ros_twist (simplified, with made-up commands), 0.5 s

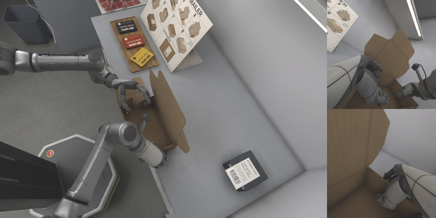R 495 -187 823, 32 9 -94, 32 -95 2, 7, tips 17 37 132, 24 64 132, 4 58 137, -12 58 132. L 476 21 887, -3 -98 -18, -98 7 -21, 64, tips 13 -14 134, 25 -103 137, 7 -86 136, -9 -91 131. Base. Camera 362 -311 1622, 26 34 -90, 90 -42 10

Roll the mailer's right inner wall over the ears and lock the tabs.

right_twist: {linear: {x: 0.002, y: 0.002, z: 0.131}, angular: {x: 0.06, y: 0.16, z: 0.28}}
right_gripper: {position: 0.028}
right_thumb: {thumb_x: -0.004, thumb_y: -0.024, thumb_z: 0.004}
right_index: {index_x: 0.001, index_y: 0.027, index_z: 0.004}
right_middle: {middle_x: 0.001, middle_y: 0.022, middle_z: -0.002}
right_ring: {ring_x: 0.000, ring_y: 0.025, ring_z: 0.000}
left_twist: {linear: {x: 0.000, y: -0.002, z: 0.001}, angular: {x: 0.00, y: 0.00, z: 0.00}}
left_gripper: {position: 0.052}
left_thumb: {thumb_x: 0.000, thumb_y: -0.009, thumb_z: -0.001}
left_index: {index_x: 0.000, index_y: 0.027, index_z: 0.000}
left_middle: {middle_x: 0.000, middle_y: 0.002, middle_z: 0.000}
left_ring: {ring_x: 0.000, ring_y: 0.004, ring_z: 0.001}
cmd_vel: {linear: {x: 0.000, y: 0.000}, angular: {z: 0.000}}
